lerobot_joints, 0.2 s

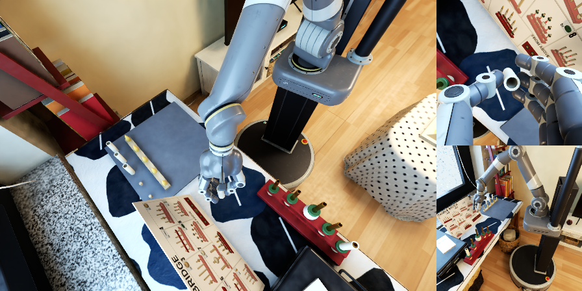R joints 15 27 11 109 1 35 34, 643 -19 225, 27 14 -95, 53 -85 3, 18, tips 0 -20 176, 30 17 178, 0 21 179, -30 17 178. Torso joints 786. Base. Camera 792 99 831, -39 -30 -87, -55 83 -4
{"j1.pos": 15.4, "j2.pos": 26.8, "j3.pos": 10.6, "j4.pos": 109.3, "j5.pos": 1.4, "j6.pos": 34.5, "j7.pos": 34.4, "grip.pos": 12, "thumb_x.pos": 0.0, "thumb_y.pos": -20.1, "thumb_z.pos": 175.8, "index_x.pos": 30.3, "index_y.pos": 17.3, "index_z.pos": 177.8, "middle_x.pos": 0.0, "middle_y.pos": 20.8, "middle_z.pos": 178.8, "ring_x.pos": -30.3, "ring_y.pos": 17.0, "ring_z.pos": 177.9, "t1.pos": 786.2, "forward.pos": 0.0, "left.pos": 0.0, "turn_left.pos": 0.0}

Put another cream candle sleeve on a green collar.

{"j1.pos": 13.6, "j2.pos": 24.0, "j3.pos": 14.0, "j4.pos": 111.7, "j5.pos": 1.3, "j6.pos": 36.1, "j7.pos": 31.0, "grip.pos": 2, "thumb_x.pos": 0.0, "thumb_y.pos": -17.2, "thumb_z.pos": 175.0, "index_x.pos": 30.3, "index_y.pos": 17.2, "index_z.pos": 177.8, "middle_x.pos": 0.0, "middle_y.pos": 16.2, "middle_z.pos": 177.4, "ring_x.pos": -30.3, "ring_y.pos": 16.9, "ring_z.pos": 177.9, "t1.pos": 786.2, "forward.pos": 0.1, "left.pos": 0.0, "turn_left.pos": 0.0}
